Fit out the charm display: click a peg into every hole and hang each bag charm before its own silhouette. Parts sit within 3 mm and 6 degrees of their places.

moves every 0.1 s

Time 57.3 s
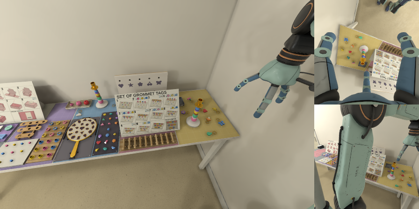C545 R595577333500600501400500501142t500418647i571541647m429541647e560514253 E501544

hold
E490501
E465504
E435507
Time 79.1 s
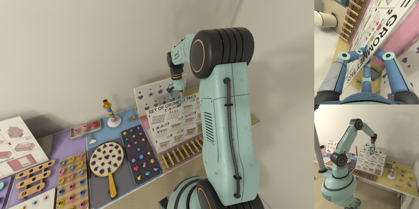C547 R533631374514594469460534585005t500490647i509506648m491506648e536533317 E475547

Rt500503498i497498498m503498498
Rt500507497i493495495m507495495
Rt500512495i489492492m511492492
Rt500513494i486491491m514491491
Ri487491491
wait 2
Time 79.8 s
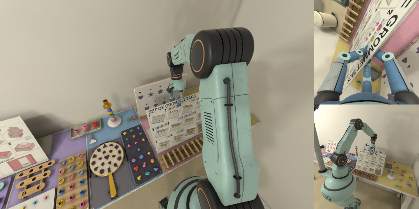C547 R533631374514594469460534585001t500491647i506506646m494506646e536533317 E475547

R502498497
R503496493
R506493488
R508490483
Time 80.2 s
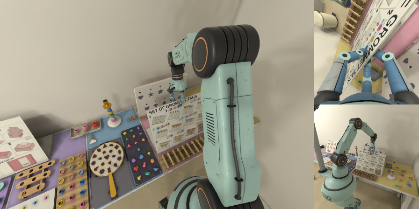C547 R535630371514594469460534585001t500491647i506506646m494506646e537531314 E475547

R509489481
R508488481
R506487484
R505486489
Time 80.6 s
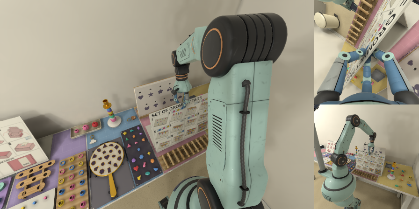C547 R538625363514594470460534585000t500491647i506505646m494505646e539525307 E475547

R503482494
R501479498
R497481499
R492486497
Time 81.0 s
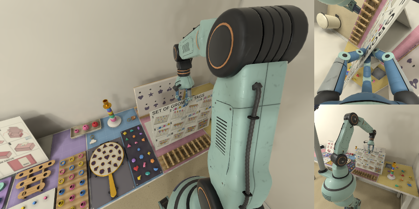C547 R538617362514594469460534585000t500491647i506505646m494505646e539522302 E475547

R485492494
R479496492
R471498488
R465499485
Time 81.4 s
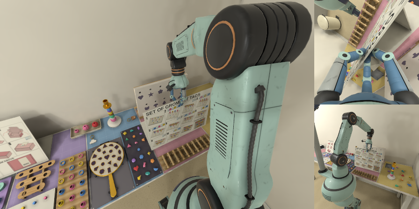C547 R529615358514594469460534585000t500491647i506505646m494505646e537521299 E475547

R461500484
R460500484
R460499483
R459499483
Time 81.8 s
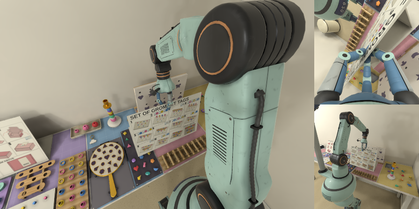C547 R512615350515594469460534585000t500491647i506505646m494505646e532520296 E475547

R459499483
R460500483
R459500483
R459499484
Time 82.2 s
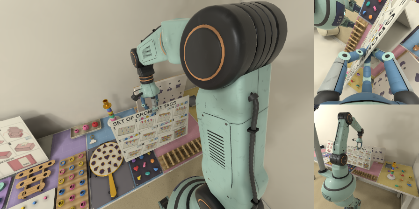C547 R494615343515594469460534585000t500491647i506505646m494505646e526521294 E475547

R459499484
R460500483
R460499483
R460499483500500500500
